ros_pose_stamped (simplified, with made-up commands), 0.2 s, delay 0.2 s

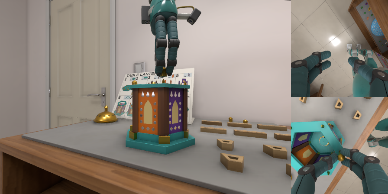R 419 -189 186, 0 -1 -100, -94 33 0, 4, tips 0 -11 145, 12 10 146, -12 10 146. L 327 324 235, 0 0 -100, 0 -100 0, 35, tips 0 27 145, 12 -25 146, -12 -25 146. Base. Head -25 0. Camera 180 -37 124, 91 -42 0, -42 -91 0
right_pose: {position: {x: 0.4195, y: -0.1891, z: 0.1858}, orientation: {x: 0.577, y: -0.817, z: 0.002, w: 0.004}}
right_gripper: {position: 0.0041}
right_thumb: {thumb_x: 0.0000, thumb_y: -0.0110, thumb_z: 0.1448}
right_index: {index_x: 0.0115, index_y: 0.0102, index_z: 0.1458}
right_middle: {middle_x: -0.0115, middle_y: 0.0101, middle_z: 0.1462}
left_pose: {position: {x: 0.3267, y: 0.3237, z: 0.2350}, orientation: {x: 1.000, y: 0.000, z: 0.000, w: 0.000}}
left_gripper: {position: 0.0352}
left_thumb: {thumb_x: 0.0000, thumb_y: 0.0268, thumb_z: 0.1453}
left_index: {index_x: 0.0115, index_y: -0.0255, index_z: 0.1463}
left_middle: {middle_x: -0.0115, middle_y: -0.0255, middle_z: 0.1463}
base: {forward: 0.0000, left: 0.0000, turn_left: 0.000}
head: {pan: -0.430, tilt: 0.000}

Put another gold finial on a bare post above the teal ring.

right_pose: {position: {x: 0.4195, y: -0.1899, z: 0.1761}, orientation: {x: 0.577, y: -0.817, z: 0.002, w: 0.004}}
right_gripper: {position: 0.0000}
right_thumb: {thumb_x: 0.0000, thumb_y: -0.0046, thumb_z: 0.1421}
right_index: {index_x: 0.0115, index_y: 0.0055, index_z: 0.1441}
right_middle: {middle_x: -0.0115, middle_y: 0.0040, middle_z: 0.1436}
left_pose: {position: {x: 0.3268, y: 0.3236, z: 0.2351}, orientation: {x: 1.000, y: 0.000, z: 0.000, w: 0.000}}
left_gripper: {position: 0.0357}
left_thumb: {thumb_x: 0.0000, thumb_y: 0.0275, thumb_z: 0.1453}
left_index: {index_x: 0.0115, index_y: -0.0260, index_z: 0.1461}
left_middle: {middle_x: -0.0115, middle_y: -0.0260, middle_z: 0.1461}
base: {forward: 0.0000, left: 0.0001, turn_left: 0.000}
